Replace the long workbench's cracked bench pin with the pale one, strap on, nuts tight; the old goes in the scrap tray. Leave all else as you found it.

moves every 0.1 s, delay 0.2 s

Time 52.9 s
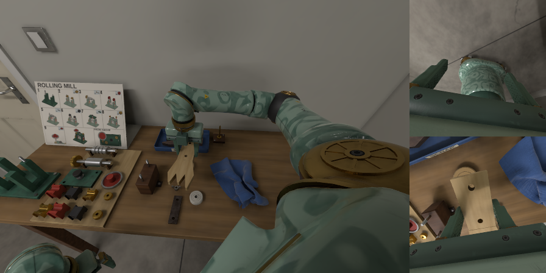C542 R480608342500600500599500489053e552561347 L420654260500600499569500572110e455619201 E454542

R449500483500497501500e450497495
R451502484500497501500e452492493
R460505487e462495492
R471508490
R485505495
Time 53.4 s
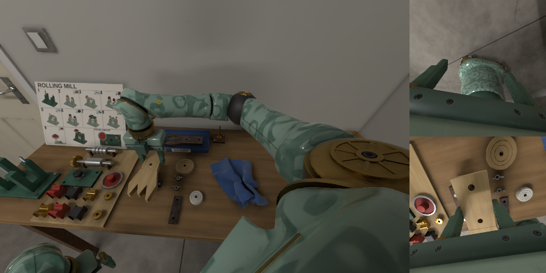C542 R452608332500600500600500494053e523561346 L420654260500600499569500572110e455619201 E454542

hold
hold
hold
hold
hold
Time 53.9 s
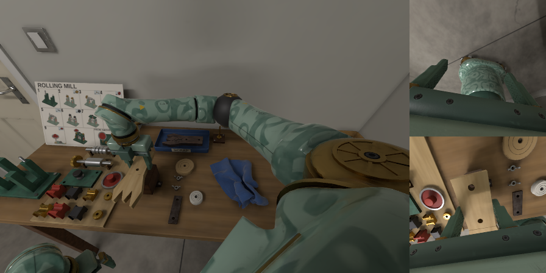C542 R444610329500600500600501494053e516561343 L420654260500600499569500572110e455619201 E454542

hold
R501500500
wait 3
R500501499499500500500
R500504498
R500507498
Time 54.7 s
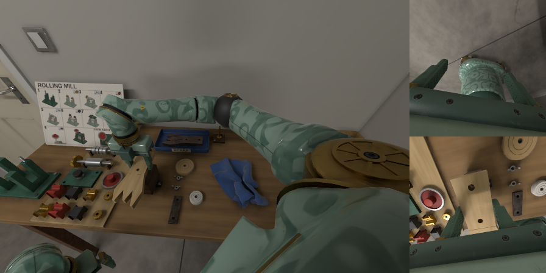C542 R444610329500600500600500494053e516561343 L420654260500600499569500572110e455619201 E454542

R500508499500500499500
R500509499501500499500
R500509499501500499500
R501509499501500499500
R501509500
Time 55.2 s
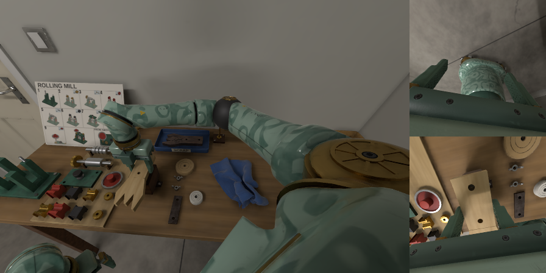C542 R444615329501600500600499494053e515563342 L420654260500600499569500572110e455619201 E454542

R500510500e501501500
R500514501499500501500e502503500
R501518501e503507499
R501520501499500500500
hold
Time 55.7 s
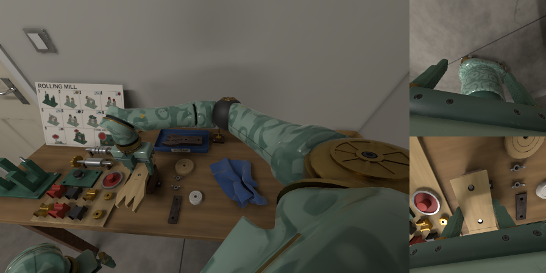C542 R443618329500600500600500494054e515564343 L420654261500600500569500572110e454619202 E454542

R500506500
hold
hold
hold
hold
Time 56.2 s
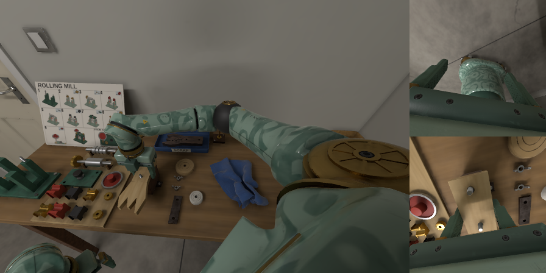C542 R444622329500600500600500494053e516566342 L420654260500600499569500572110e455619201 E454542

R500499500500500500519
hold
hold
hold
R501492499
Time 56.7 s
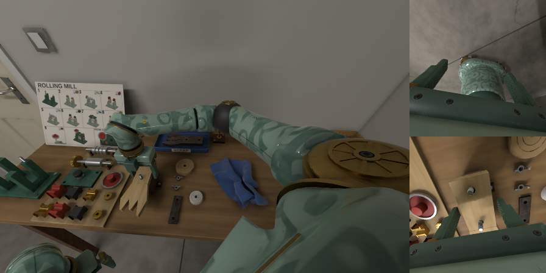C542 R444622329500600500600500494072e516566342 L420654260500600499569500572110e455619201 E454542

R502478498
R511471491
R524473480
R535483472500500500476
R540494469
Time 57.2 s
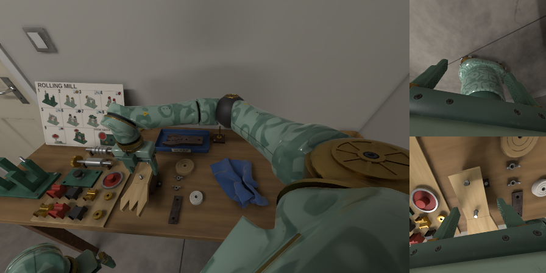C542 R448614327500600500600500494072e517562344 L420654260500600499569500572110e455619201 E454542

R540507469e526512503
R537520471e524519499
R532532475e521523496
R524541481
R515542488
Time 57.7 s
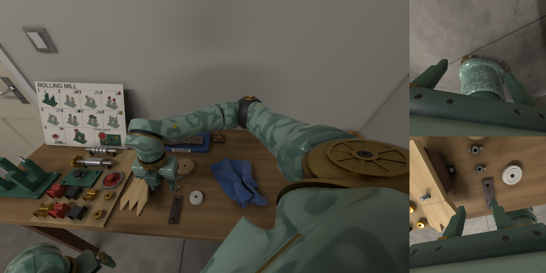C542 R468616311499600500600501494048e531565346 L420654260500600499569500572110e455619201 E454542

R508536494
R504524497
R501510499
hold
hold
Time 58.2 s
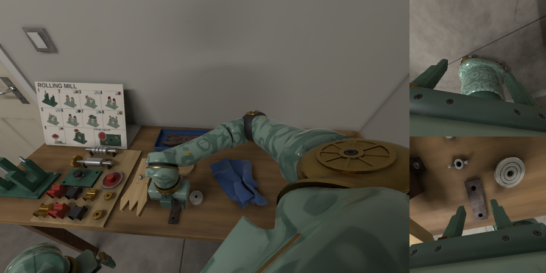C542 R473634307500600500600500494048e537575343 L420654260500600499569500572110e455619201 E454542

R500506500
R500513500
R500514500
R501511500
R501506500
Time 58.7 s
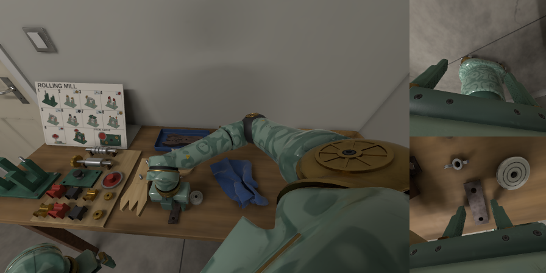C542 R473638307500600499600500494048e537576342 L420654260500600499569500572110e455619201 E454542

R500501500501501500500
hold
R500499499500500500500
hold
R500500500500500500460
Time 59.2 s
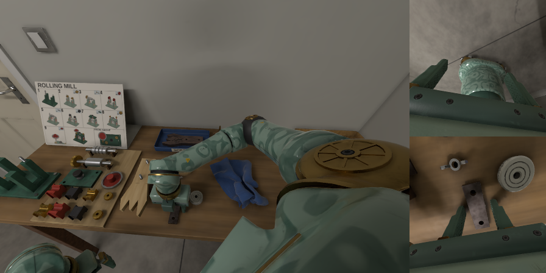C542 R473640307500600500600500493048e537578342 L420654260500600499569500572110e455619201 E454542

R500500500500500500460
R500500500500500500460
R501499500500500500490
R501499500500500500490
R500499499500500500490
hold
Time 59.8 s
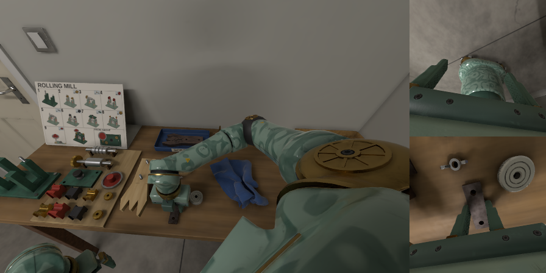C542 R473640307500600500600500493029e537578342 L420654260500600499569500572110e455619201 E454542

hold
hold
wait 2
R499487501
R497473502
R492463507
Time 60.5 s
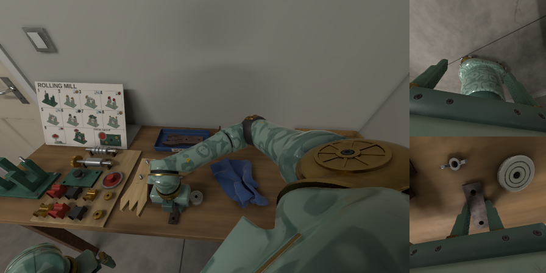C542 R473639307500600500600500493029e537578342 L420654260500600499569500572110e455619201 E454542

R486459512
R480461517
R475466522
R471472525
R468476528500500501500
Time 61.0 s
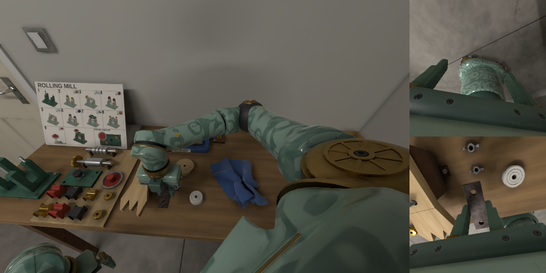C542 R466620313500600500600500494029e532567345 L420654260500600499569500572110e455619201 E454542

R467482529
R467486529
R472492524
R479497518
R490500510
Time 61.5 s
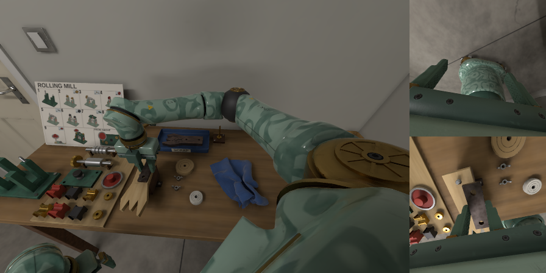C542 R449610328500600500600500494029e521558345 L420654260500600499569500572110e455619201 E454542

R497500503
hold
hold
R501502499
R501506499
R501508499e500509498
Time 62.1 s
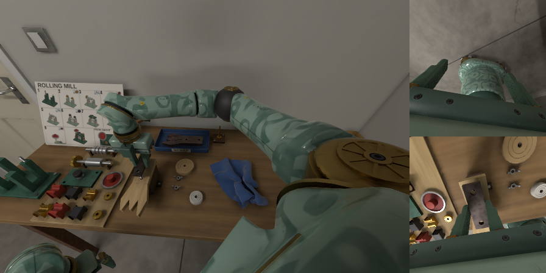C542 R444610332500600500600500494029e516557344 L420654260500600499569500572110e455619201 E454542

R500508500
R500509500501500499500
R500508499502500497500
R499507498
R499506499500500500500
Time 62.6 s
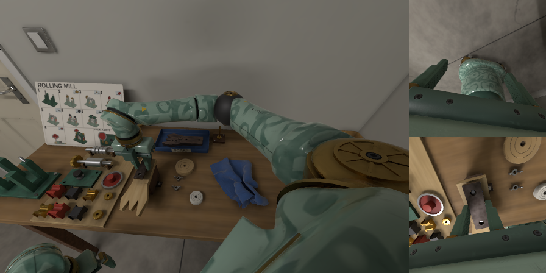C542 R444615332500600501600500494029e516560343 L420654260500600499569500572110e455619201 E454542

R501505500499500502500
R501503500498500502500
R501501500
hold
hold
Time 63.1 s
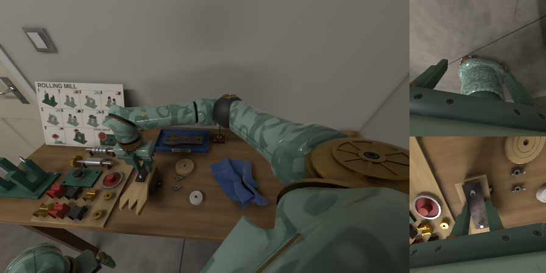C542 R444618332501600500600499494029e516562343 L420654260500600499569500572110e455619201 E454542

R500500500500500500519
hold
hold
hold
R503494498
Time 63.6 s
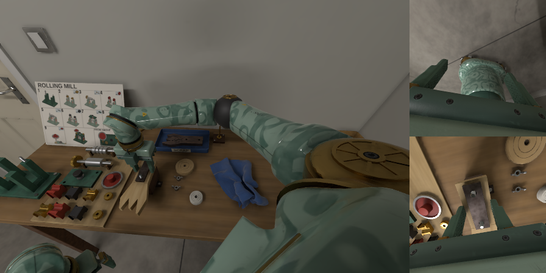C542 R444618332500600500600500494048e516562343 L420654260500600499569500572110e455619201 E454542

R508483497
R519481496500501501500
R534490493
R544503491500502500500
R544515491500502499500
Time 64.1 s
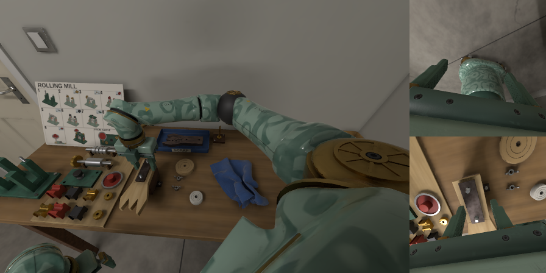C542 R448613331500600500600500493048e520560345 L420654260500600499569500572110e455619201 E454542

R538527492499502499500
R529537493499502499500e527521496
R519537496e517522494
R510532498500501500500
R504522499
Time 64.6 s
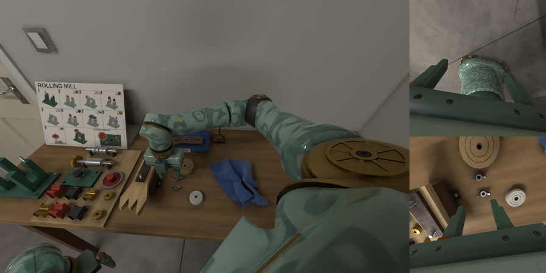C542 R469623327500600500599500490048e539565347 L420654260500600499569500572110e455619201 E454542

hold
R500501499
hold
hold
R500508500
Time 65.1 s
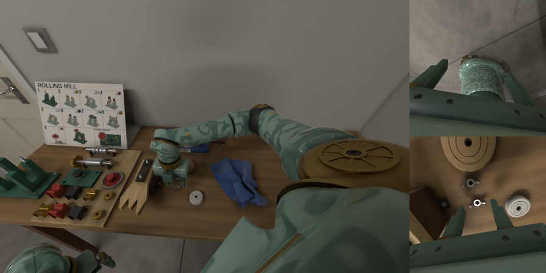C542 R471633326500600500599500489048e542570345 L420654260500600499569500572110e455619201 E454542

R500515500500499500500
R500515500
R500511500
R500506499
R500502499501500500500
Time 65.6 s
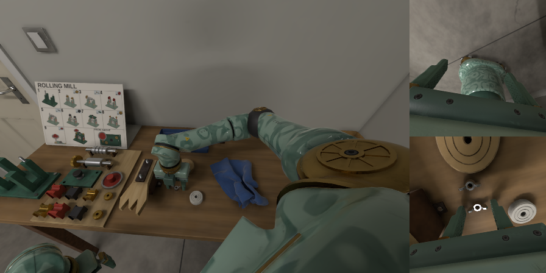C542 R471638326500600500599500490048e541573344 L420654260500600499569500572110e455619201 E454542

hold
R500499500
hold
R501499500500500500460
R500499500500500500460
R500500500500500500460
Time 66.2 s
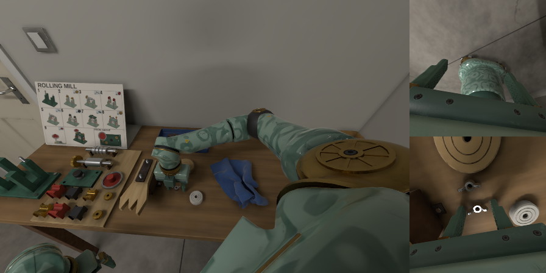C542 R471640326500600500599500490048e541573344 L420654260500600499569500572110e455619201 E454542

R500500499500500500490
R501500499500500500490
R500500500500500500490
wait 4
R499486499
R495471499
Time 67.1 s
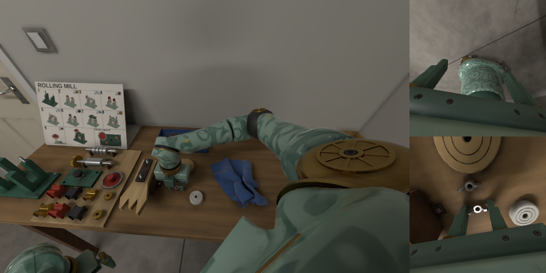C542 R471640326500600500599500490036e541573344 L420654260500600499569500572110e455619201 E454542

R488461499500499500500
R480457498
R473458497500498499500
R467461497500498500500
R463466497500498500500
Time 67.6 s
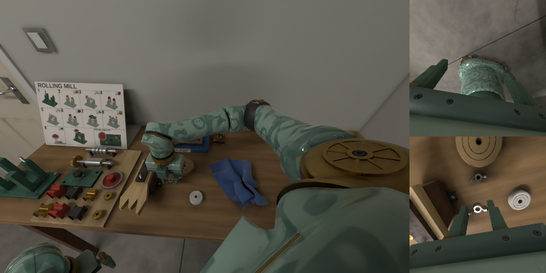C542 R466624326500600501600500491036e536566346 L420654260500600499569500572110e455619201 E454542

R461472496
R467486496500499500500
R476499498
R488503499
R496502500
